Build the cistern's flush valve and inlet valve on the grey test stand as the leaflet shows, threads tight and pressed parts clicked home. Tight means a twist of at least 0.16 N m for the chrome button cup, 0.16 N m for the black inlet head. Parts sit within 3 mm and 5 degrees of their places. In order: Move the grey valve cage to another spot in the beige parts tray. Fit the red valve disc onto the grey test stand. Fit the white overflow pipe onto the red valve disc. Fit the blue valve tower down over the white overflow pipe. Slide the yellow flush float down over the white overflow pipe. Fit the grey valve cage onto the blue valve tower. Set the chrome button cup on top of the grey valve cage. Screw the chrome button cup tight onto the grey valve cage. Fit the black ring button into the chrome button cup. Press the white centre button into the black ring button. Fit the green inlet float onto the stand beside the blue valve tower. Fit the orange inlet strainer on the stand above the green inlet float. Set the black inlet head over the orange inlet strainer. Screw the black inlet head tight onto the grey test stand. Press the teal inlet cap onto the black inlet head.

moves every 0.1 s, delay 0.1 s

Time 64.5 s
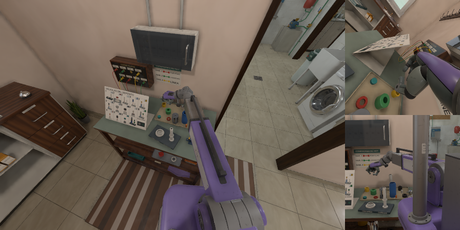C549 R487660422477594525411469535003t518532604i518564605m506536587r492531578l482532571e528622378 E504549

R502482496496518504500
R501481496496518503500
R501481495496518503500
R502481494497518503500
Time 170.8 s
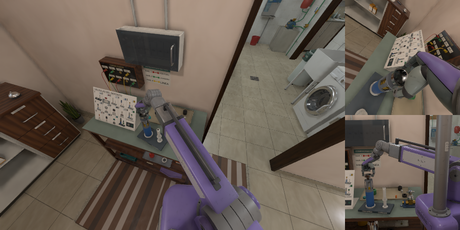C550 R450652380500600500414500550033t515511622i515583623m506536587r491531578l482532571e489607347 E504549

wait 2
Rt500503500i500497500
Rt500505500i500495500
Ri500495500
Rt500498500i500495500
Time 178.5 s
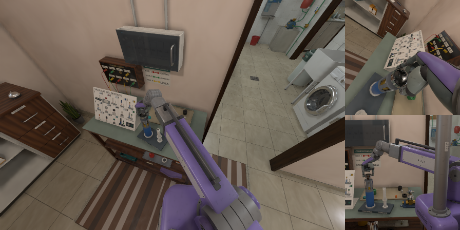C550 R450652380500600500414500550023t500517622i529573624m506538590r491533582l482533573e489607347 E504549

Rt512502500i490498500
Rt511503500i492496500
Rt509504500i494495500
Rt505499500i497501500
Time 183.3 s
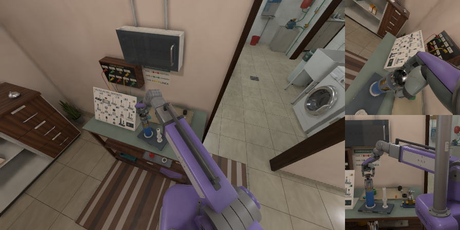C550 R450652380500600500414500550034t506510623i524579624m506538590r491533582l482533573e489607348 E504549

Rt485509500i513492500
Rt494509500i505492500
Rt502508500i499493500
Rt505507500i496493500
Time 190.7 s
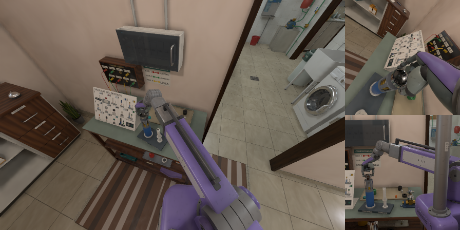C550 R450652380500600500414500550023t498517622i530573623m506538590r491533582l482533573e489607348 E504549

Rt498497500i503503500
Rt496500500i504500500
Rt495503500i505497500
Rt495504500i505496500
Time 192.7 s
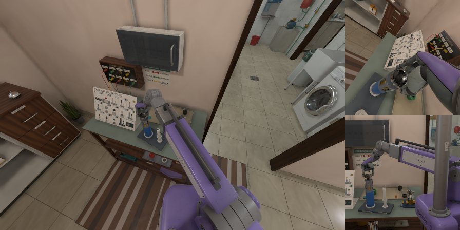C550 R450652380500600500414500550020t495519622i534570623m506538590r491533582l482533573e489607348 E504549

Rt500495500i500505500
Rt507493500i493507500
Rt515494500i485507500
Rt519496500i483505499
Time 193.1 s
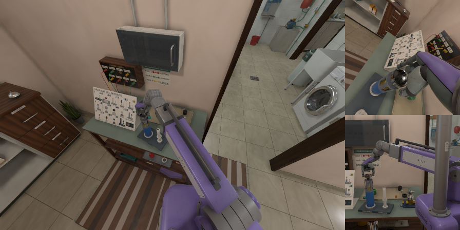C550 R450652380500600500414500550031t501512623i528578624m506538590r491533582l482533573e489607348 E504549

Rt498501500i501500500
Rt502501500i498503500m500499498r500499498l500500499
Rt506500499i496504499m501498497r500498496l501499498
Ri492504499
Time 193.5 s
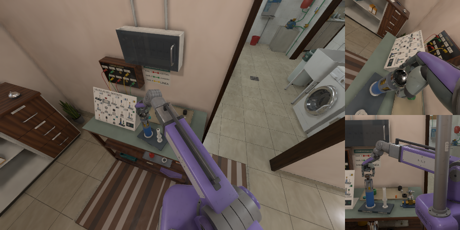C550 R450652380500600500414500550033t509512623i520582624m506537588r491532581l482533572e489607347 E504549

hold
R501501499i498500500
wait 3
Rt500502500i500498500
Rt500504500i500496500
hold
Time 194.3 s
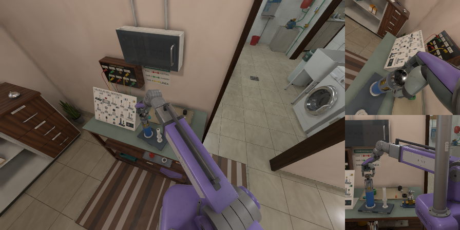C550 R450652380500600500414500550031t515512622i516581623m507537587r491531579l482532571e489607347 E504549

Rt500499500i500495500
Rt500498500i499495500
Ri499495500
Ri499500500
Rt500504500i500497500m500499498r500500497l500500499
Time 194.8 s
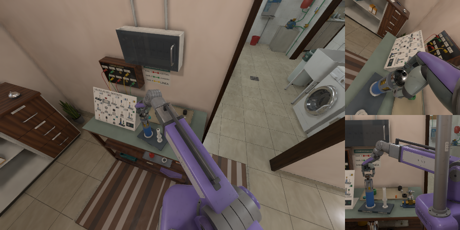C550 R450652380500600500414500550030t515511622i515577623m507536587r491531579l482532571e489607347 E504549

Rm500498496r500499496l501499497
Rt500506500i501494500m500498496r500499496l501499497
Ri501493500m500499496r500499496l501500497
R501501500m500499497r500499496l501500498
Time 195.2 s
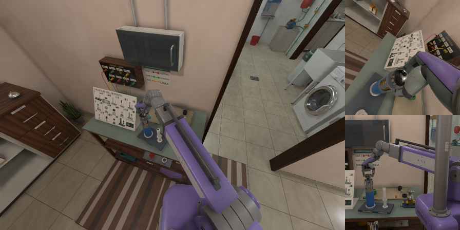C550 R450652380500600500414500550027t515513622i515576623m507534582r491530574l482531566e489607347 E504549

Rl501500498
Rm500500498r500500497
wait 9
Rt500502500i500499500m500501502r500500502l500500502
Rt500498500i500504500m500501503r500501503l500501503
Rt498497500i502504500m500502504r500501504l500501504
Rt491497500i509502500m500502504r500501504
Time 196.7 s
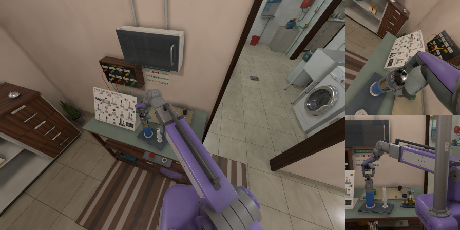C550 R450652380500600500414500550031t515511622i516579623m507535582r492531576l482532567e489607348 E504549

Rt483501500i516497500m500502504r500501503l500501503
Rt480506500i519493500r499501503
Rt486509500i513492499m499501502l500501502
Rt494509500i505493499m499501502r500501502
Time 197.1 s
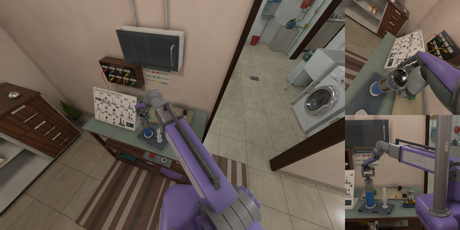C550 R450653380500600500414500550025t494515622i536574623m507537586r491532580l482533570e489607348 E504549

Rt502508500i499493500l500501502
Rt504507500i496493500m500500502r500501501
Rt505504500i496495500m500500501
Rt506502500i496497500
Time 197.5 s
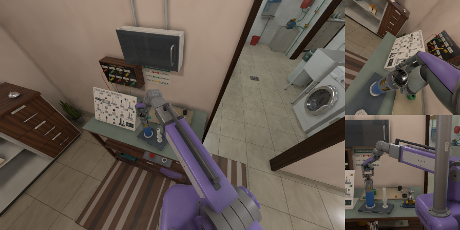C550 R450652380500600500414500550018t494521622i535569623m506538588r491533581l482534572e489607348 E504549

Rt508501500i494498500m500501501r500500501
Rt510500500i492499500l500500501
R501500499500500499500t512500500i490499500
Rt513501500i489499500
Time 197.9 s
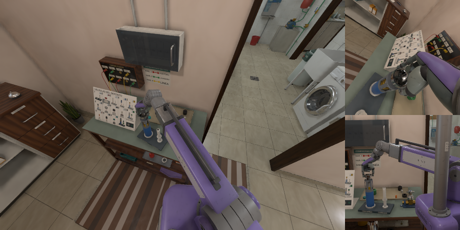C550 R450653380500600500414500550025t501516622i528573624m506539589r491533582l482533573e489607348 E504549

Rt514502500i489497500
Rt512504499i490496499
Rt510505499
Rt506499500i497500500
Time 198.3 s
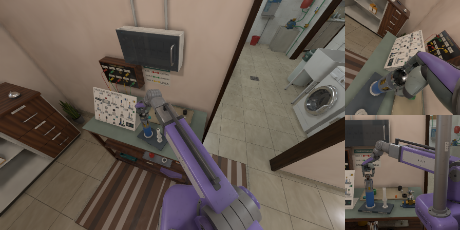C550 R450653380500600500413500550029t514513622i515576623m506539589r491533582l482533573e489607347 E504549

Rt504498500i499504500
Rt502498500i499504500
Rt495498500i505503500
Rt485499500i514499500
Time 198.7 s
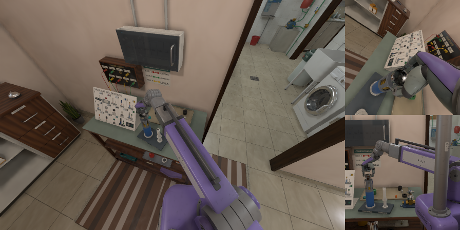C550 R450652380500600500414500550033t516511622i515580623m506539589r491533582l482533573e489607347 E504549

Rt478504500i520495500
Rt479507500i518492500
Rt489509500i509492500
Rt498509500i501492500
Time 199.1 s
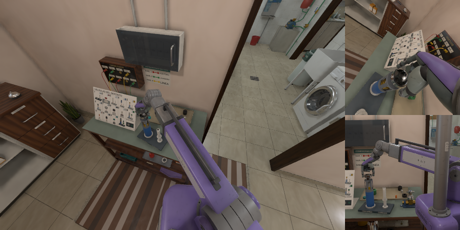C550 R450652380501600500414500550025t492516623i537573623m506539589r491533582l482533573e489607348 E504549

Rt504508500i497492500
Rt506505500i497494500
Ri496496500
Rt507502500i495498500
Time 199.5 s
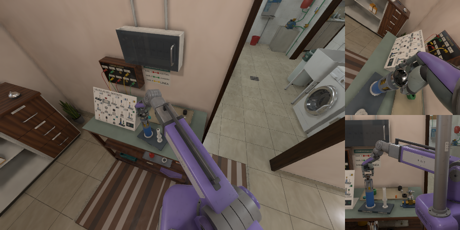C550 R450652380501600500414500550018t494521622i535569623m506539589r491533582l482533573e489607348 E504549

Rt509501500i493499500
Rt512500500i491499500
Rt513500500i489499500
Rt513501500i488498500
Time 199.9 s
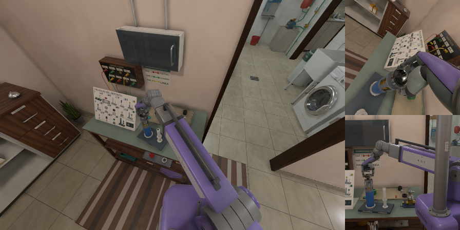C550 R450652380500600500413500550026t503516623i526574624m506539589r491533582l482533573e489607348 E504549

Rt513503499i489497499
Rt511504499i492495499
Rt507500500i495500500
Rt504499500i498502500
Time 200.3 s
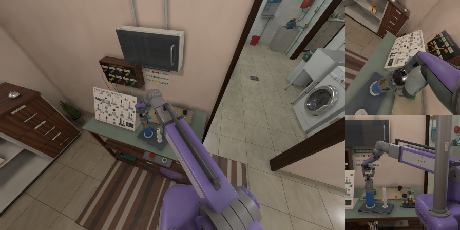C550 R450653380500600500413500550030t515513622i514577623m506539589r491533582l482533573e489607347 E504549

Rt503498500i499504500
Rt498498500i502503500
Rt489498500i511501500
Rt480502500i519497500
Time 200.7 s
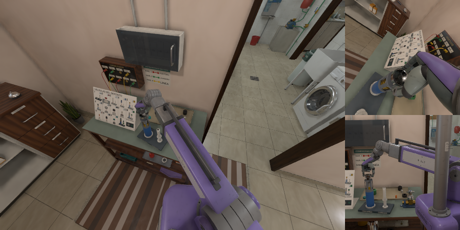C550 R450652380501600500414500550034t513511623i517580623m506539589r491533582l482533573e489607348 E504549

Rt478506500i520493500
Rt486508500i513492500
Rt495509500i504492500
Rt502509500i498492500
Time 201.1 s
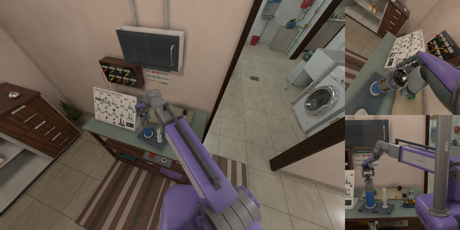C550 R450652380501600500414500550022t493518623i537571623m506539589r491533582l482533573e489607348 E504549

Rt504508500i496493500
Rt505504500
Rt506502500i495497500
Rt508501500i493499500
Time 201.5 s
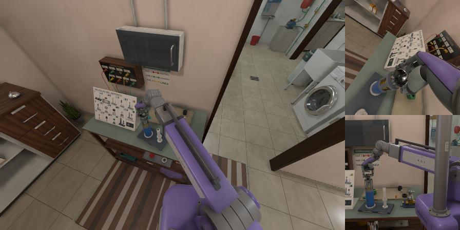C550 R450652380501600500414500550019t495520622i535569623m506539589r491533582l482533573e489607348 E504549

Rt510500500i491500500
Rt512500500i490500500
Rt514501499i490499499
Rt514503499i490497499
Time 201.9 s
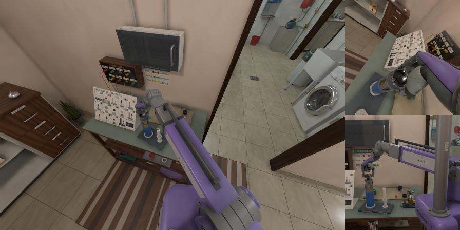C550 R450652380500600500413500550027t505515622i524575624m506539589r491533582l482533573e489607348 E504549

Rt512504499i491496499
R501500499t509505500
Rt505499500i496501500
Rt503498500i498504500
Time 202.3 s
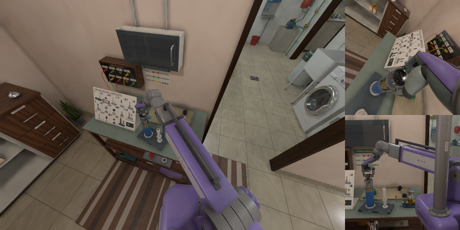C550 R450653380500600500413500550030t516513622i514577623m506539589r491533582l482533573e489607347 E504549

Rt501497500i500504500
Rt493498500i507502500
Rt483500500i516498500
Rt478505500i521494500
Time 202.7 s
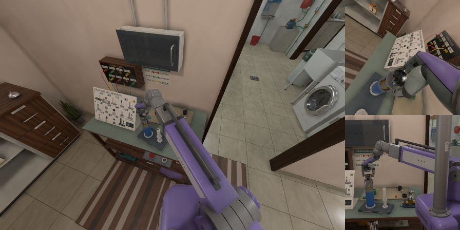C550 R450652380501600500414500550034t509511623i522580623m506539589r491533582l482533573e489607348 E504549

Rt482508500i516491500
Rt492508500i508492500
Rt500508500i500492500
Rt504508500i497493500
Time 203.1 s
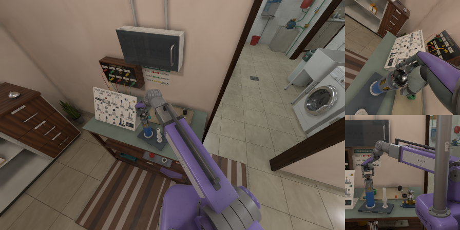C550 R450652380501600500414500550020t493519623i537570623m506539589r491533582l482533573e489607348 E504549

Rt505505500i496495500
Rt505503500i496497500
Rt507502500i494498500
Rt509501500i492499500
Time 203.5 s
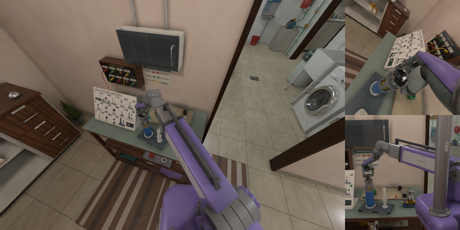C550 R450653380501600500413500550020t496519622i534570623m506539589r491533582l482533573e489607348 E504549

Rt511500500i490500500
Rt513501500i489499500
Rt513502499i489498499
Rt513503499i490496499
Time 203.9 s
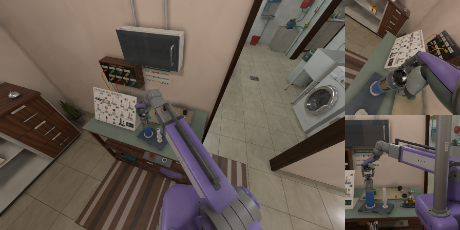C550 R450653380500600500413500550028t508514623i521576624m506539589r491533582l482533573e489607348 E504549

Rt510504499i493495499
Rt506499500i496500500
Rt503498500i498503500
Rt502497500i499504500
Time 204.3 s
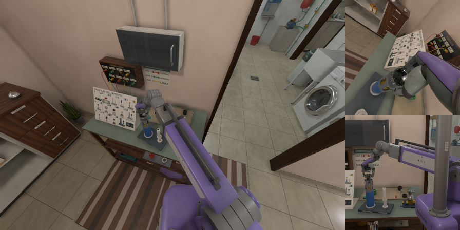C550 R450653380500600500413500550031t517513622i514578623m506539589r491533582l482533573e489607347 E504549

Rt496498500i503503500
Rt487498500i513500500
Rt479503500i520496500
Rt479507500i520492500
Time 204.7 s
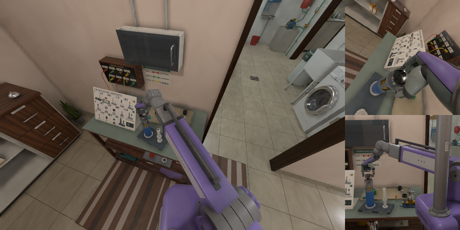C550 R450652380501600500414500550033t504510623i526579623m506539589r491533582l482533573e489607348 E504549

Rt488509500i511492500
Rt497509500i502492500
Rt503508500i497492500
Rt504507500i496493500
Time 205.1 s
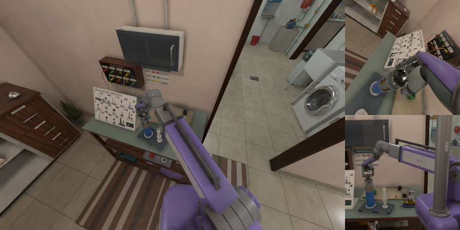C550 R450652380501600500414500550019t494521623i536569623m506539589r491533582l482533573e489607348 E504549

Rt505503500i496496500
Rt506502500i495498500
Rt508501500i493499500
Rt511500500i492500500
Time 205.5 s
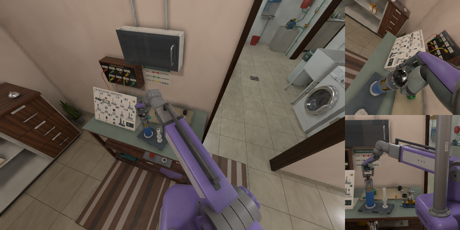C550 R450653380500600500413500550021t497519622i532570623m506539589r491533582l482533573e489607348 E504549

Rt513500500i490500500
Rt514501499i489498499
Rt513503499i489497499
Rt511504499i491496499
